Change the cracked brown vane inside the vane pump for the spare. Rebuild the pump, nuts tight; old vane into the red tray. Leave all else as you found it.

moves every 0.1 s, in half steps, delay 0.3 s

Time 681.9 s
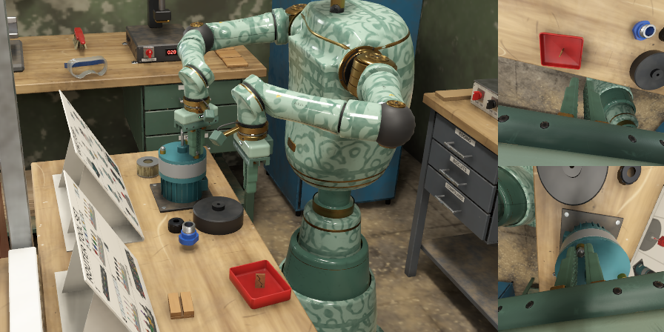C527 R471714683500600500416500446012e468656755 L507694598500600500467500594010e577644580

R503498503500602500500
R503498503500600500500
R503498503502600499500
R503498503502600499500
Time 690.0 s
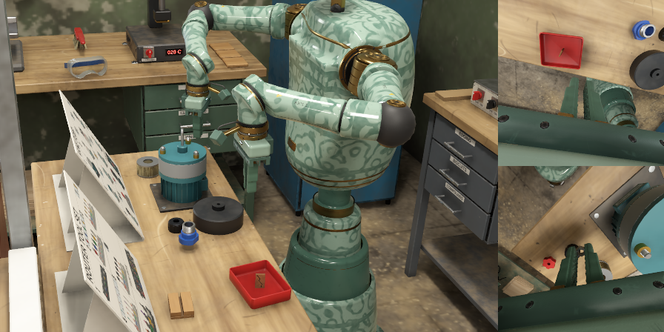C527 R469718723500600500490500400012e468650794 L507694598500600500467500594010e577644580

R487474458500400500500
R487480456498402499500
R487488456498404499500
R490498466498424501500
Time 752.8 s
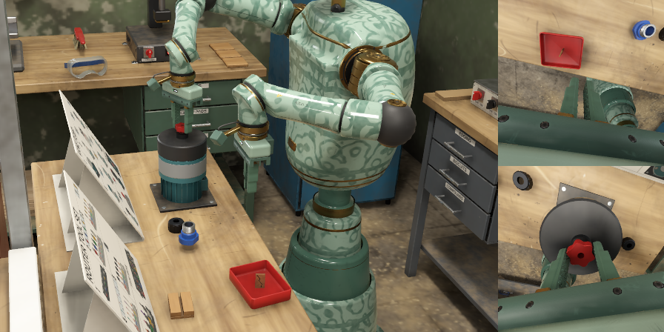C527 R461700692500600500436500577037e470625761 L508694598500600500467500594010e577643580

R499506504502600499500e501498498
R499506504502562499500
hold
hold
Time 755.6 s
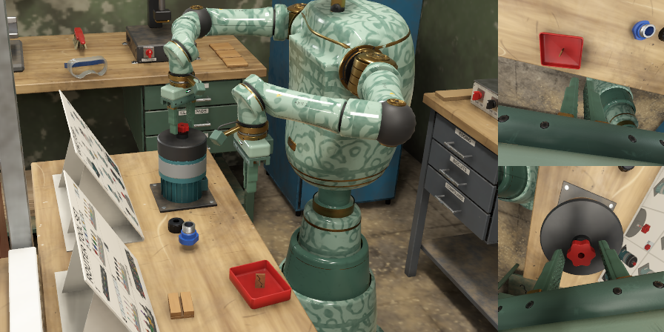C527 R461701692501600500444500417052e466646764 L507694598500600500467500594010e577643580

R502498501498396501500
R502498501500394500500e505538494
R500500500500394500500
R500500500500396500500
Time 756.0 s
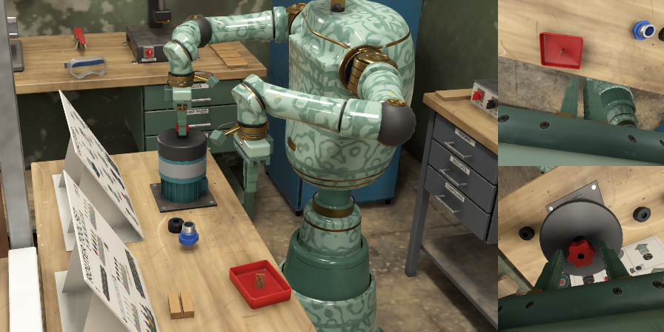C527 R461701692501600500520500402052e466653764 L507694598500600500467500594010e577643580

R500498500499396502500
R502500499498398501500
R502500499500398500500e511536488
R500500500500420500500
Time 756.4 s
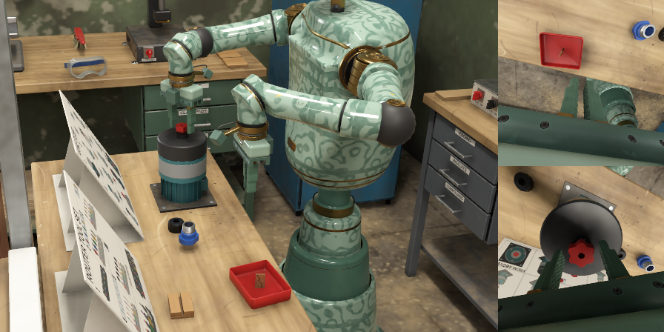C527 R461700692501600500585499448052e468661762 L507694598500600500467500594010e577644580

R500500500500462500500
hold
R501498502501500502500
hold
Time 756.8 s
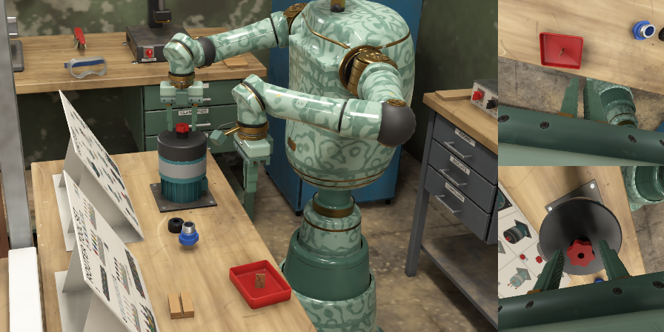C527 R461701692501600500599499510052e470668760 L507694598500600500467500594010e577643580

hold
R502500499500500500460
R502500499500500500460
R501500502500500500463
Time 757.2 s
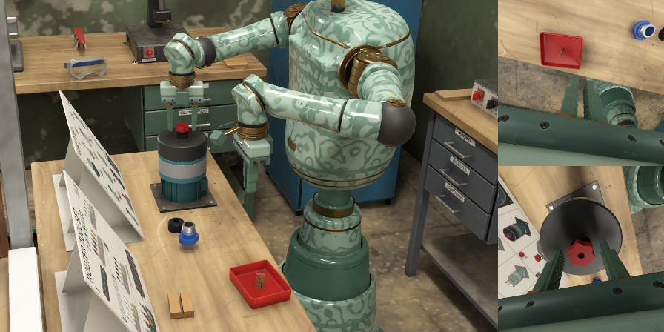C527 R461700692500600500599500512052e470668760 L507694598500600500467500594010e577643580

hold
R501500502500524500500
R501500502500568500500
R501500502500596500500
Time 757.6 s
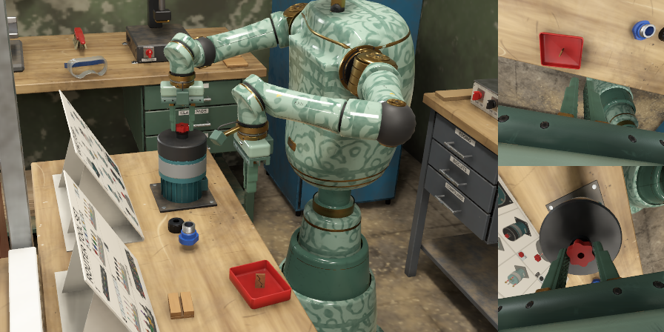C527 R461700692500600500599500512037e470668760 L507694598500600500467500594010e577643580

R501500502500606500500e492470507
R501500502500606500500
R501500502500606500500
R501500502500604500500
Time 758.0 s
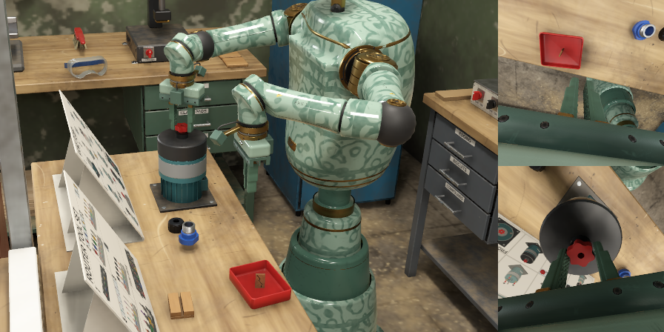C527 R461700692500600500592500460037e468663762 L507694598500600500467500594010e577643580

R502500499500604500500
R502500499499604498500
R502500499499604498500
R502500499500604500500
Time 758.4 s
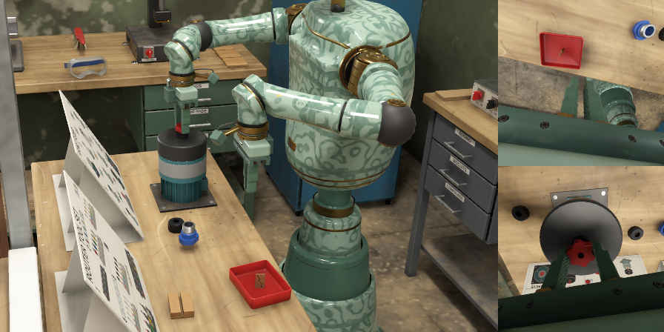C527 R461700692500600500533500406037e467656763 L507694598500600500467500594010e577643580

R502500499500604500500
R500500500500604500500e500474500
R500500500500604500500
R500500500500604500500
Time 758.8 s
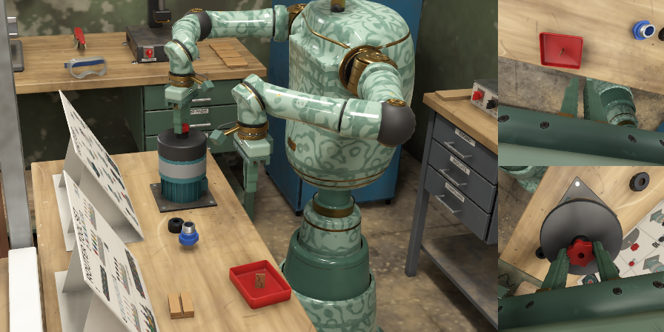C527 R461700692500600500455500410037e466648764 L507694598500600500467500594010e577643580

R500502500500606500500
R500502500500604500500
R500502500502604499500
R500502500502606499500
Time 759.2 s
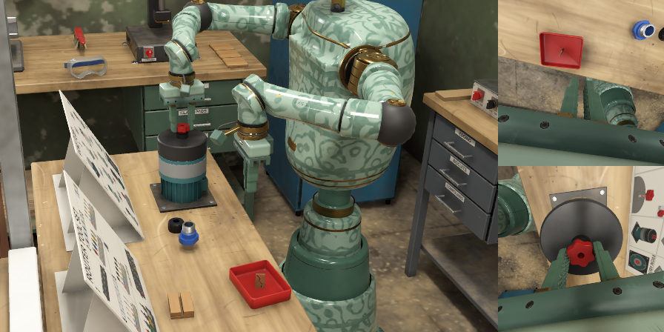C527 R461700692500600500405500470037e466641764 L508694598500600500467500594010e577643580

R500502500500604500500
R500502500500604500500
R500502500502604499500
R500502500502604499500
